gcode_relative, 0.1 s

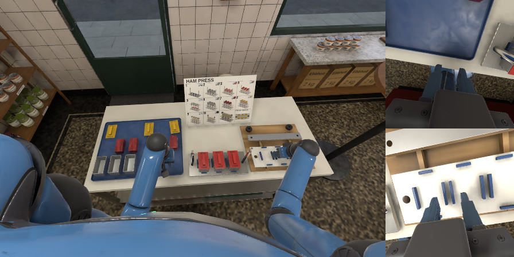R 537 -368 937, 29 8 -95, 24 -97 -1, 40. L 351 192 996, 1 0 -100, 26 -97 1, 30. Base. Camera 100 13 1744, 54 10 -84, 19 -98 0

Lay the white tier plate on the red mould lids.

T1 G91 G1 X1.3 Y0.4 Z-0.3
T2 G91 G1 X-0.4 Y6.6 Z-1.9 A0.0 B0.3 C-0.1 S30.0
